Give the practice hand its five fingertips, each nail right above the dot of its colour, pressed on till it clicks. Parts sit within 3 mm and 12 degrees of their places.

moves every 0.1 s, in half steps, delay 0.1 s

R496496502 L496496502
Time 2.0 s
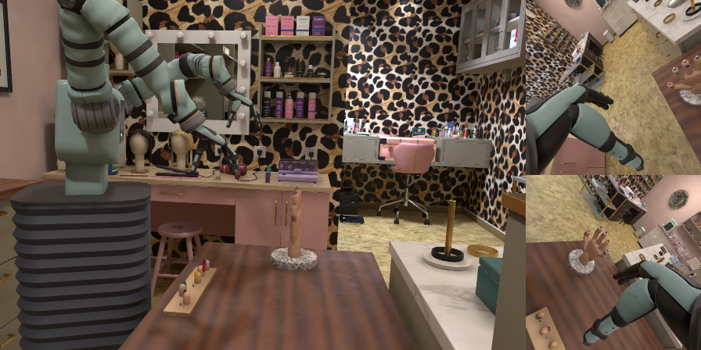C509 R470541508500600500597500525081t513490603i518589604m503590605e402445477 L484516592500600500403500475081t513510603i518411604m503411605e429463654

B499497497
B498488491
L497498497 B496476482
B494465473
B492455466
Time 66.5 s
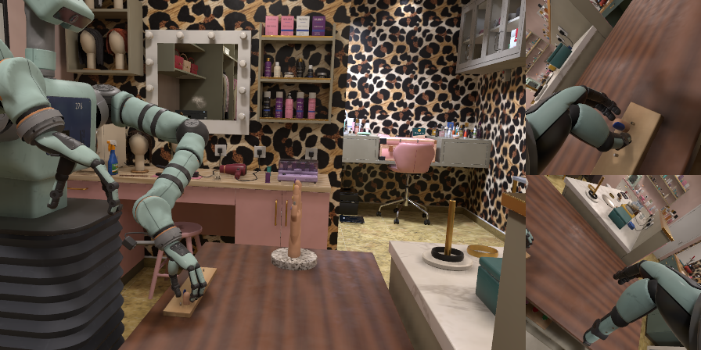C509 R431541406500600500599500488081t513490603i518589604m503590605e357445402 L460605468506600497412507547031t513482604i520439605m506439606e451522541

hold
L500498502t500497500i500502500m500503500
L500500502t500495500i500504500m500506500
Li500504500
Lt500496500i500504500m500506499
Lt500496500i500504500m500506499
Lt500496500i500504500m500505500
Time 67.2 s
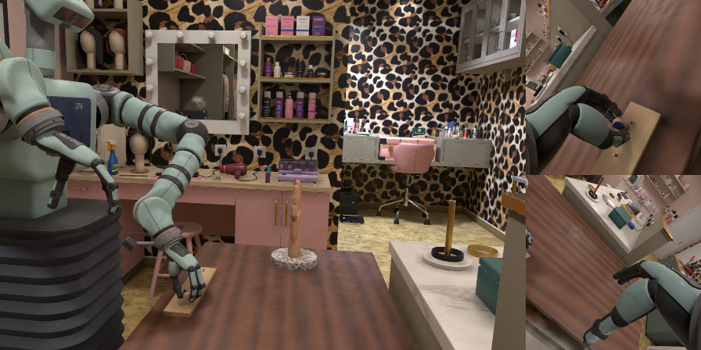C509 R431541406500600500599500488081t513490603i518589604m503590605e357445402 L460606468506600497412507547021t513478604i520443605m506445605e451522541

Lt500496500i500504500m500505500
Lt500496500i500504500m500505500
Lt499500500i500504500m500501500
Li500505500
L500492502i500505500
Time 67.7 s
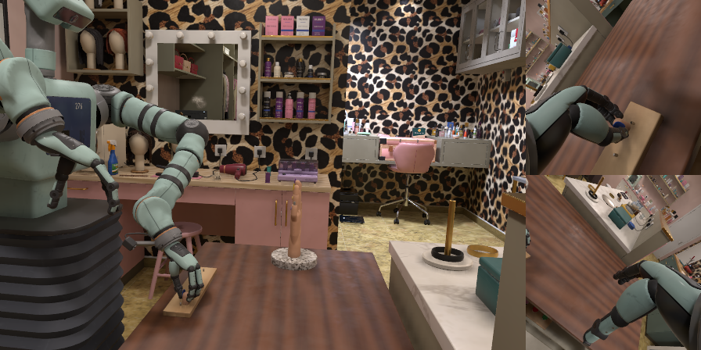C509 R431541406500600500599500488081t513490603i518589604m503590605e357445402 L460606468506600497412507547012t513474605i520449605m506451606e451522541

L502466506t500498500i500501500m500501500
L508440514t501492498i499501499m499504499
L529430533500498500500t502486496i499503498m499506497e521442536
L549432555500496500500t502485495i499506497m499507496e521436552
L559436565500494500500m500506497e517438564
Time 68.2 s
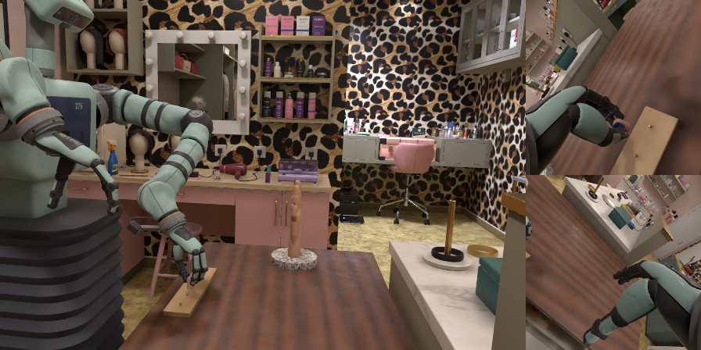C509 R431541406500600500599500488081t513490603i518589604m503590605e357445402 L463595471506600497412507547010t513473604i520451605m505452605e454514546

L563440569500494500500i498507498e511442568
L563442571500494500500t501488496i498507498e507446568
L563444571500494500500e501450566
L565446571500492500500e495452564
L565446573500492500500
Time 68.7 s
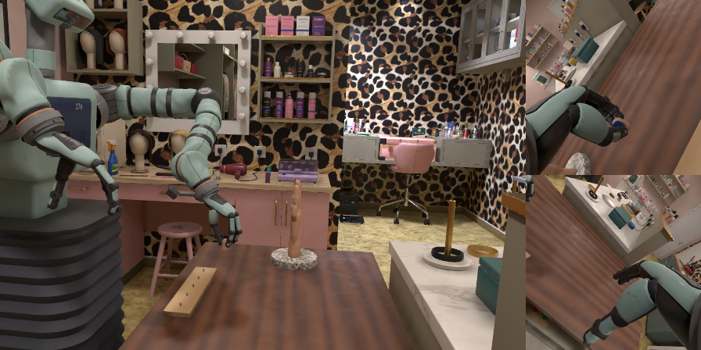C509 R432541406500600500599500488081t513490603i518589604m503590605e357445402 L483578491507600497409507541008t513472604i520451605m505452605e457495568

L563450573502494500500
L565450573502494500500
L567450573500492500500
L565450575500492500500
L565452575500494500500e483466532
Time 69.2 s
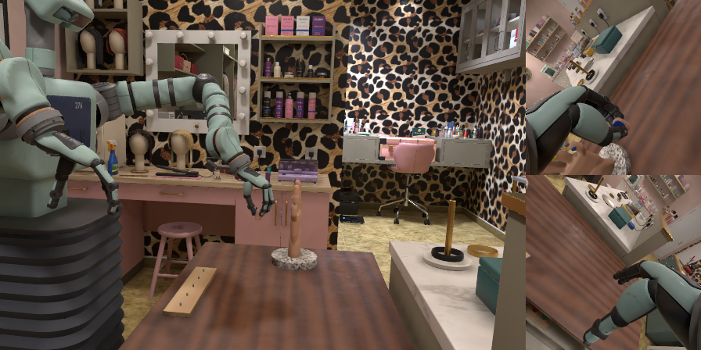C509 R431541406500600500599500488081t513490603i518589604m503590605e357445402 L500566509507600497407507536008t513472604i520451605m505452605e454487581

L567454573500494500500
L567458573
L561466569500496498500
L545490553
L529508533502498500500
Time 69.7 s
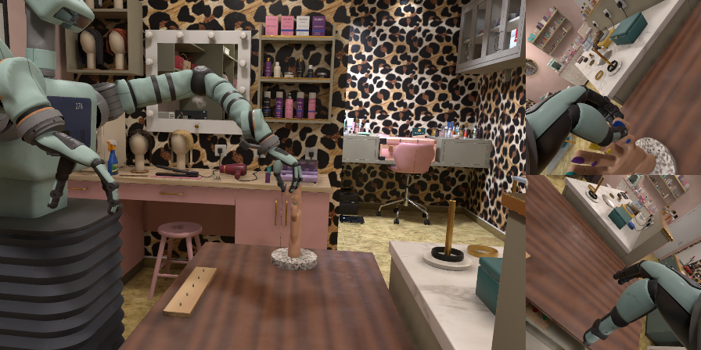C509 R431541406500600500599500488081t513490603i518589604m503590605e357445402 L519555529507600497405507531008t513472604i520451605m505452605e450482589

L514508516
hold
hold
hold
Lt500488496i499508497
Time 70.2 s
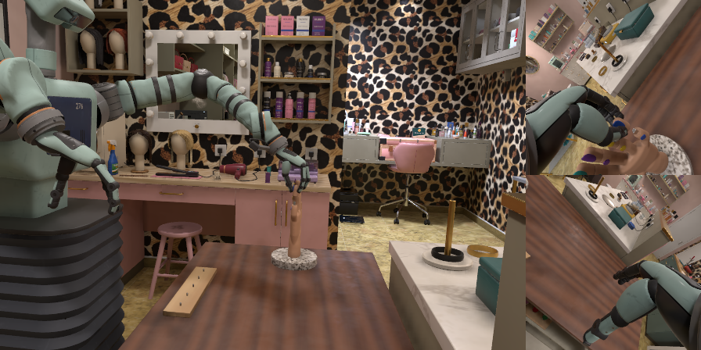C509 R431541406500600500599500488081t513490603i518589604m503590605e357445402 L524556533507600498405507530008t513472604i520451605m505452605e450484589

hold
hold
L496498500
hold
hold
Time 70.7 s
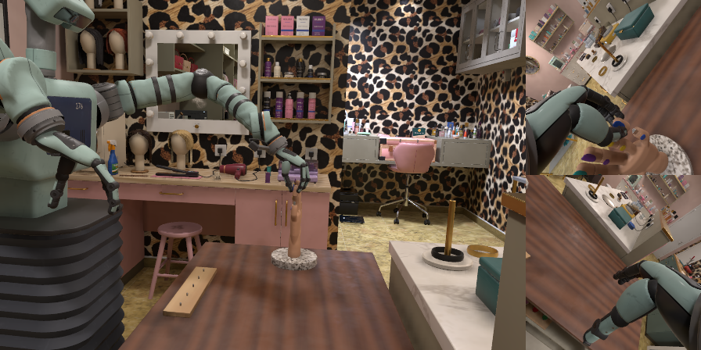C509 R432541406500600500599500488081t513490603i518589604m503590605e357445402 L524556533507600498405507530008t513472604i521451605m505452605e450484589

hold
L496510500498498500500t500490497m500505498
L496520500498496500500t500492498i498506498m500504499
L498518500500496500500
L498510500
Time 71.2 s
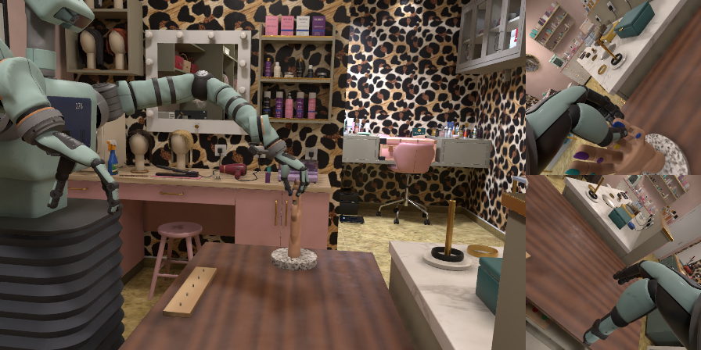C509 R431541406500600500599500488081t513490603i518589604m503590605e357445402 L523560533506600498404507528009t512473604i520451605m506452605e451486588

L496508502
L496506502
hold
Lt501489497
Lt501487496i499507497m499505497
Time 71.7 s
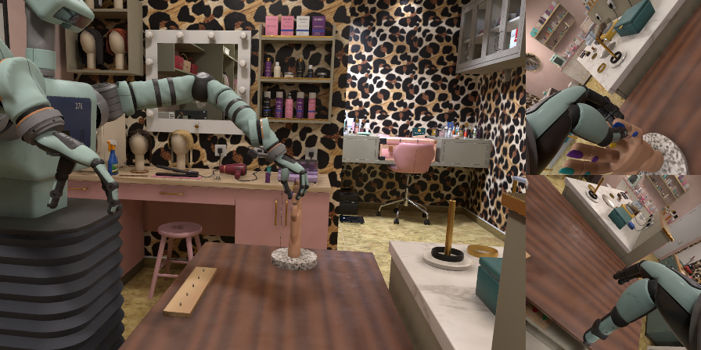C509 R431541406500600500599500488081t513490603i518589604m503590605e357445402 L523561533507600498404507528009t512473604i520451605m506452605e451486588

hold
Lt502484495i498509497m500507497
L498504500t503476490i497512495m500510495
L498510500t503475489i497513495m499511495
L496516500i497513494
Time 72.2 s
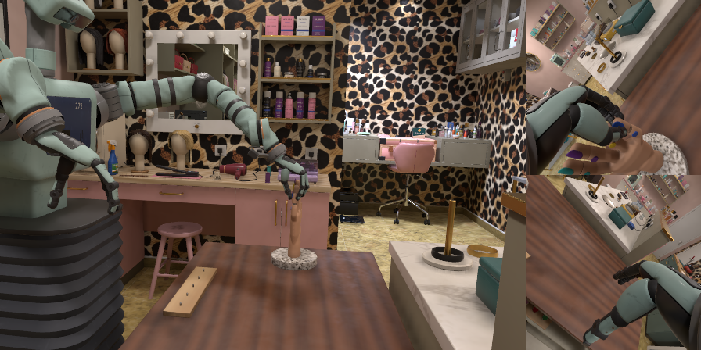C509 R431541406500600500599500488081t513490603i518589604m503590605e357445402 L523562533507600498404507528007t512471604i520452605m505452605e452487588

L498520502m499512494
L498520502i497514494
L500516502
L500504502
L498494500
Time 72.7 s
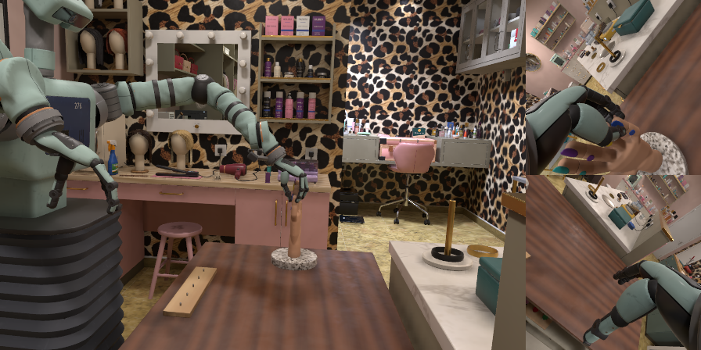C509 R431541406500600500599500488081t513490603i518589604m503590605e357445402 L523563533507600498404507528006t512470604i522452605m505452605e452488588

L498492500
hold
Lt505477490i495514494
hold
Lt504482493i496511495m500509495
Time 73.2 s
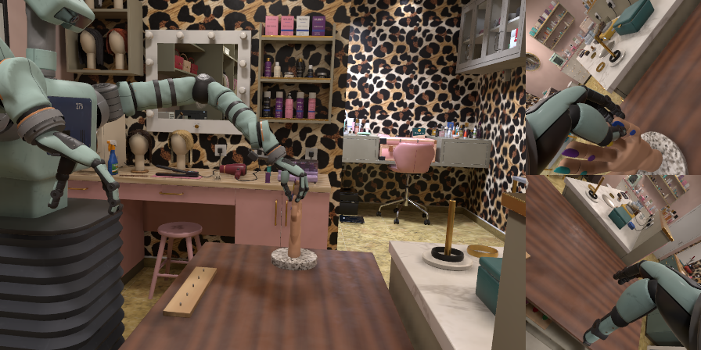C509 R432541406500600500599500488081t513490603i518589604m503590605e357445402 L523563533506600498404507528006t512471604i522452605m505452605e452488588

L498496500t501494498i499504498m500503498
L498498500t499500500i501500500m500499500
Lt499501500i500499500m500498500
Lt500501500i500498500m500498500
Lt500502500i500498500m500498500
Lt500505500i500494500m500493500
Lt501511500i499490500m500487500
Lt501508500m500490500
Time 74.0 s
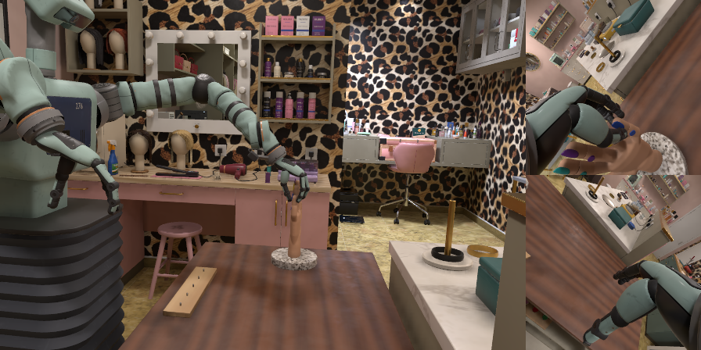C509 R431541406500600500599500488081t513490603i518589604m503590605e357445402 L523563533506600498404507528014t511475604i523448605m505448605e452488588

Lt501504500i498494500m500495500
hold
L498494500
L498472500e498482498
L496448502e492466500
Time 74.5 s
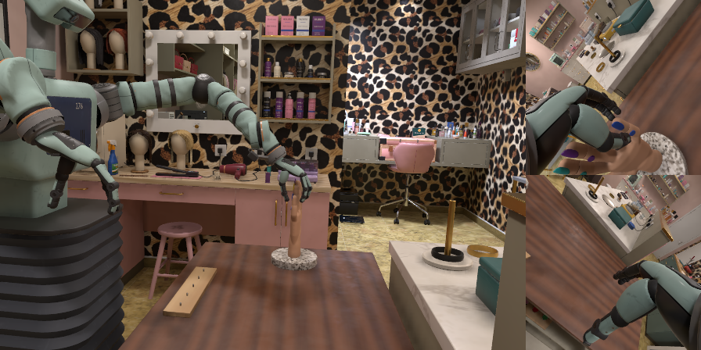C509 R431541406500600500599500488081t513490603i518589604m503590605e357445402 L523563533506600498404507528030t512482604i520439605m505439605e452488588

L484430508
L470422513
L452426521
L437440529
L431450533
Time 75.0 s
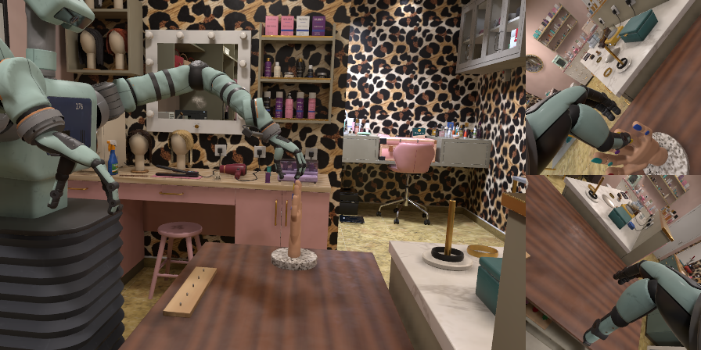C509 R431541406500600500599500488081t513490603i518589604m503590605e357445403 L518546535507600498404507528030t512482604i520439605m505439605e446476595

L435458531
L446470523
L462480517
L480488508
hold
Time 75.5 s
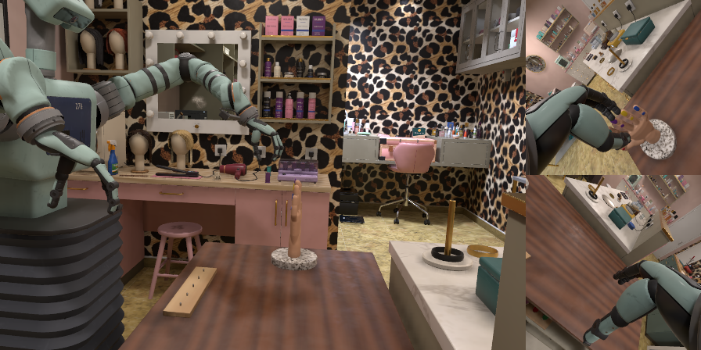C509 R431541406500600500599500488081t513490603i518589604m503590605e357445402 L502536543507600498404508528030t512482604i520439605m505439605e435469607

hold
hold
hold
hold
hold
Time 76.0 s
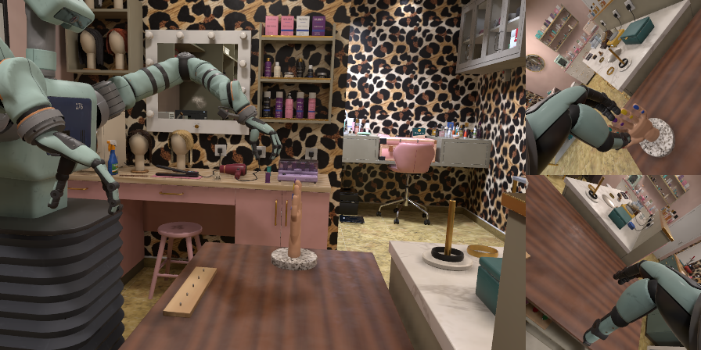C509 R432541406500600500599500488081t513490603i518589604m503590605e357445402 L502536543507600498404507528030t512482604i520439605m505439605e434469607

hold
hold
hold
hold
hold
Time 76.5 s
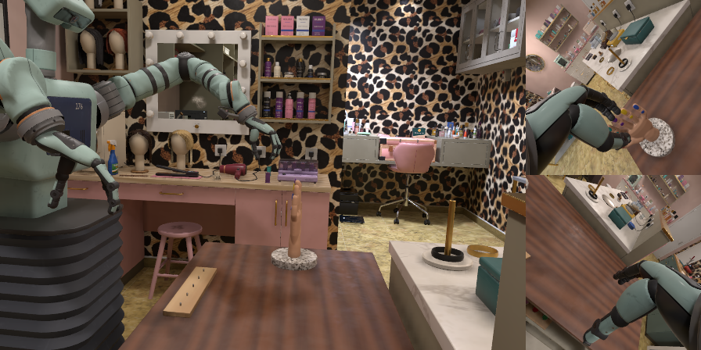C509 R432541406500600500599500488081t513490603i518589604m503590605e357445402 L502536543506600498404507528030t512482604i520439605m505439605e434469607

done
